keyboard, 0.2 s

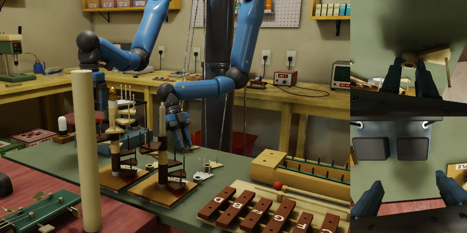R -295 276 1151, 0 100 0, 87 0 -49, 94. L 37 433 1175, 33 80 -50, 84 0 55, 27. Camera 461, 0 26 96, 100 0 0

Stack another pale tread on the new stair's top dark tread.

L> a1 r13 s2 e1 x8
